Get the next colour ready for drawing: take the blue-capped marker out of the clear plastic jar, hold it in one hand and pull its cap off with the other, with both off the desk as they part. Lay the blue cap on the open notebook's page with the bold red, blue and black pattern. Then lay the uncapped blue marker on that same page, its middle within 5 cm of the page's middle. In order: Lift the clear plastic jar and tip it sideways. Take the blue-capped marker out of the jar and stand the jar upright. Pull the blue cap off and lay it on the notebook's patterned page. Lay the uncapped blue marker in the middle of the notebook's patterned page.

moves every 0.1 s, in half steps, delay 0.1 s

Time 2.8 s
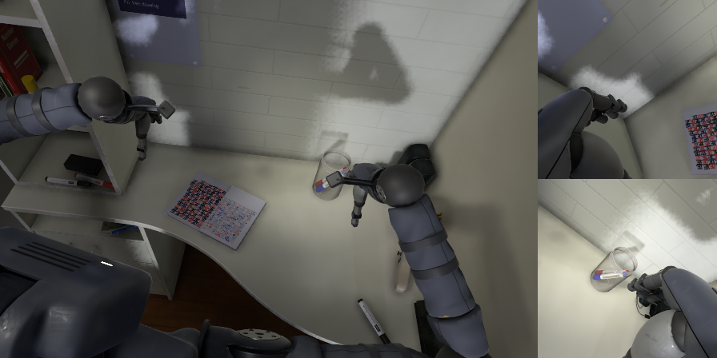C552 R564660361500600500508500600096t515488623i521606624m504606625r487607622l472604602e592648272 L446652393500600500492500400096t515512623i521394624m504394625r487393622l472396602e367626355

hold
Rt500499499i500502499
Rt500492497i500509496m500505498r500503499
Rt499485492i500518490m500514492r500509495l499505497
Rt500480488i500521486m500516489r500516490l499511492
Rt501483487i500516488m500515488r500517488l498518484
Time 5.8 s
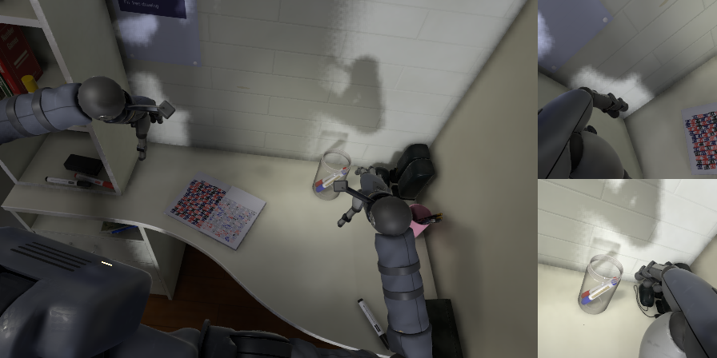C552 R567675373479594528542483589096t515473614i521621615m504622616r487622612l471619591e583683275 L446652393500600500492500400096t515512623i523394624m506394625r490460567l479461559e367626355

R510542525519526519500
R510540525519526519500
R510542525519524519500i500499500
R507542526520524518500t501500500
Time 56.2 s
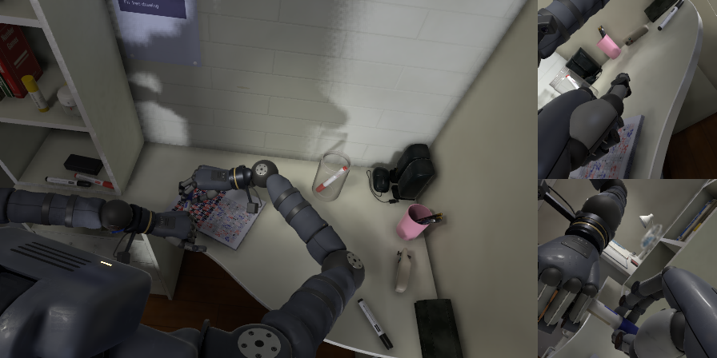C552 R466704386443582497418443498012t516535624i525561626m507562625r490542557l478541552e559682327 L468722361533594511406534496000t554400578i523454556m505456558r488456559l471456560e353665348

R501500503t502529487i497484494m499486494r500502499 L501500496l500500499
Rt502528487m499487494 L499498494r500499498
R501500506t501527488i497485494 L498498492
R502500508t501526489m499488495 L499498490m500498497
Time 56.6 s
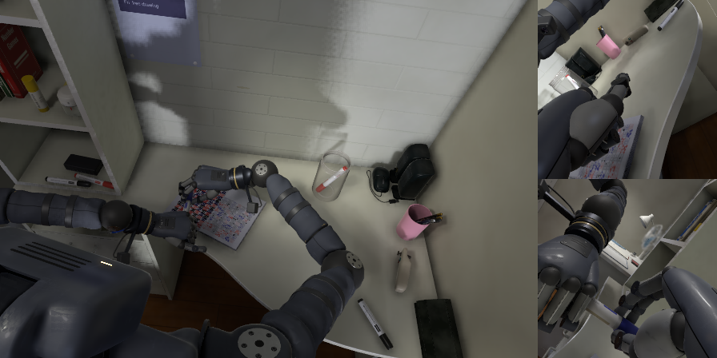C552 R465704385443582497418443498012t517535624i525562626m507562625r490543556l478541551e558682328 L468722361533594510406533496000t554400578i523454556m505456558r488457558l471456560e353665348

R502498511t500525489i496485495 L500498488
R502498511 L502498487r500499498
R503498514 L501500484l500500499
R504498517 L500500481
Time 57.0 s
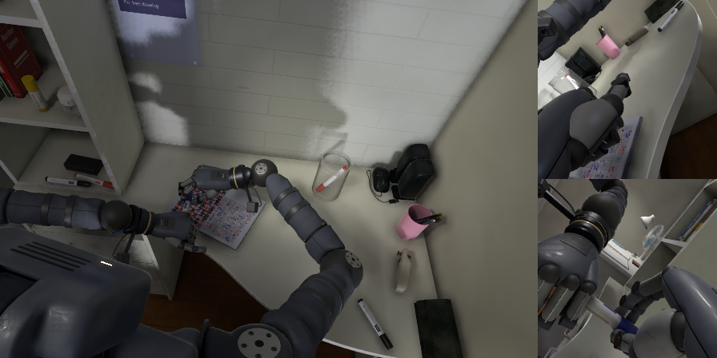C552 R466704387443582497418443498010t517536623i523559625m506562625r490543556l478541551e558682328 L469722359533594508406534496000t554400578i523454556m505456557r488457558l471456560e353665347

R501498510t499523490i498489495m499487494 L499500487r500499498
R500500507t498520492i499493497m500488495 L498500489m500498497l500500499
R501500510t497514495i500498499m500490495 L499498487
R501500510t497515494m500488494 L498498484r500499498
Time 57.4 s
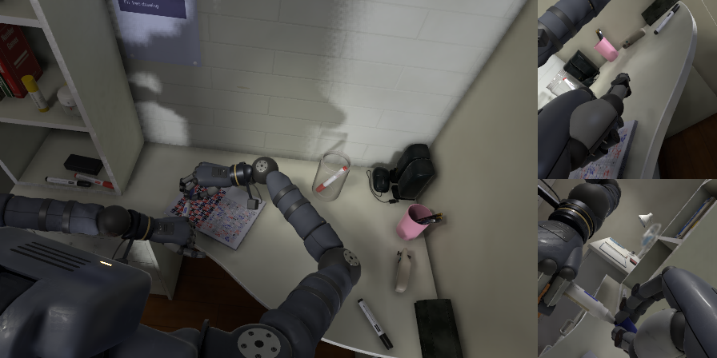C552 R466704389443582497418443498006t517538623i523554623m506564626r490543556l478541551e557682329 L468722356533594510406534496000t554400578i523454556m505456557r488457557l471456560e352668346

R500500512t496514495 L499498483m500498497
R499500509m500486494 L501498484l500500499
R500500507t496515494 L500500488r500499498
R501500506 L501500491
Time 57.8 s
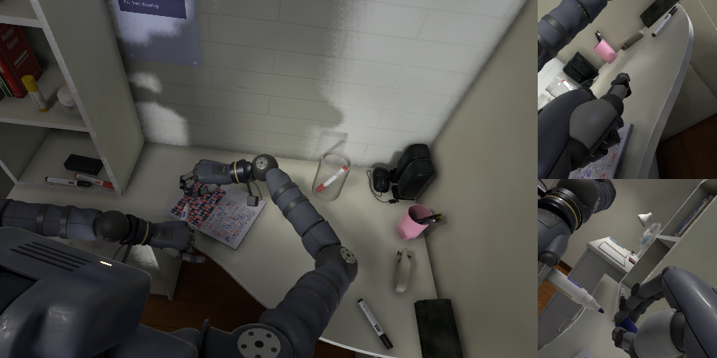C552 R466704391443582497418443498007t517537623i523555623m506564625r490543556l478541551e555682330 L468722353533594511406534496000t554400578i523454556m505457556r488458557l471457559e351671344

Ll500500499
Lr500499498
hold
Rt496515494i500500501 Ll500500499
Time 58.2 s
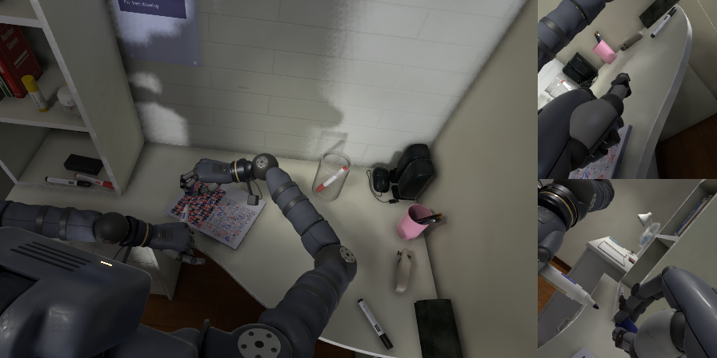C552 R466704391443582497418443498007t516537623i523555623m506564626r490543556l478541551e555682331 L468721352533594511406534496000t554400578i523454556m505457556r488458557l471457559e351671344

R498502499t496513495i500501501m499489495 L496500499r500499498
R494512501501498491500t495510496i501503501m499490496 L479498496i500499499m500498497
R486524503502494482500t496508497i501504501m500491496 L458496492m500498498
R479532503503492473500t496506497 L434496488
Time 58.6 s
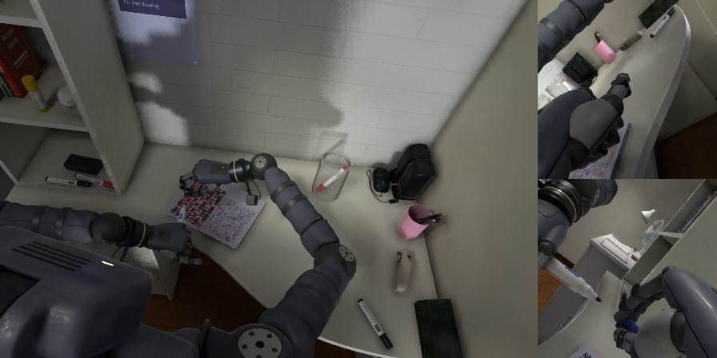C552 R465707392448586497414448496009t514537623i524557625m506565626r490543556l478541551e553681333 L464721352533594511406534496000t554400578i523454556m505457556r488458557l471458558e347669342

R475540505505490467500t497506498m500490496 L419498485m500498498
R473544504506490466500m499489495e467470536 L417496484
R476546504504490464500t499506498i500502500 L425496487
R476544504506490466500m500491496 L443498489
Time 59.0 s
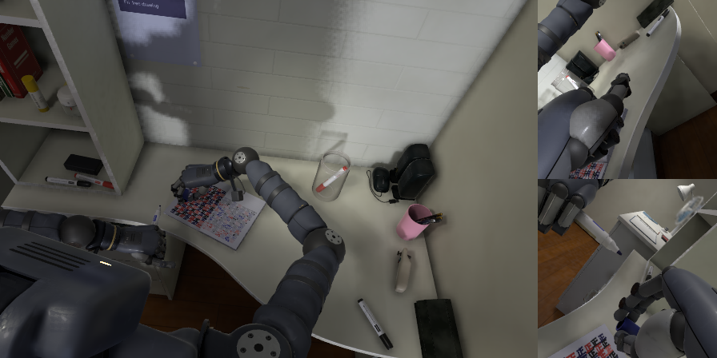C552 R460717393471596497405471488011t513535623i524558625m506563625r490543556l478541551e546675340 L447720349533594511406534496000t554400578i523454556m505457556r488458557l471458558e334659331

R476544504505492467500 L462498492i500500499e475462479
R481544504503494473500m500492497 L481498497
R488544504503494481500
R494544501502496489500t500508497
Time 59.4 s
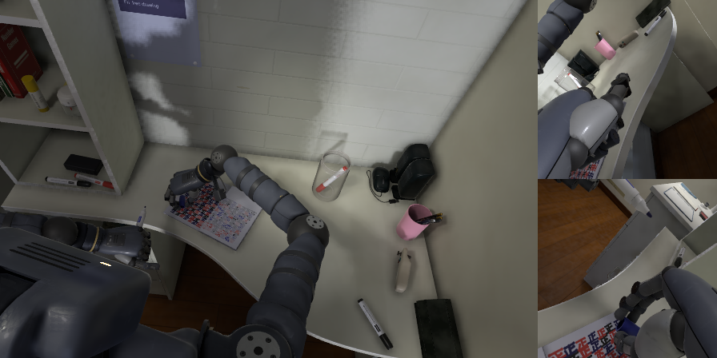C552 R457726394491600498402491482012t513535623i524559625m506563625r490543556l478541551e537673345 L442720348533594511406534496000t554400578i523454556m505457556r488458557l471458558e330654328

R498540499
R498534499
R500524500
R500514500t500509498i500499500
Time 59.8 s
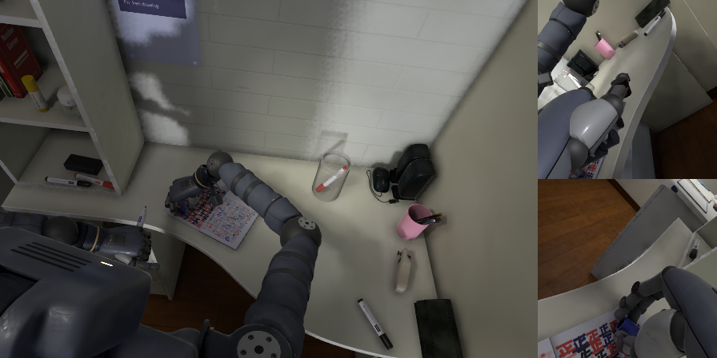C552 R456733394493600499402493481012t514535623i524559625m506563625r490543556l478541551e535676344 L442720348533594511406534496000t554400578i523454556m505457556r488458557l471458558e331654329

R500508500
R500504500
Rt500510497m500491496
hold
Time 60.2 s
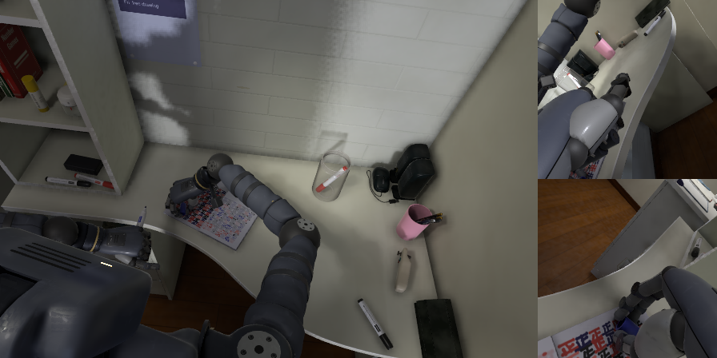C552 R457734394493600499402493481011t514535624i524558625m506563625r490543556l478541551e535677344 L442720347533594511406534496000t554400578i523454556m505457556r488458557l471458558e331654329

hold
Rt500505499m500495499
Rt499500500m500500501
Rt500499500i500502500m500502500
Rt500497500i500503500m500503500
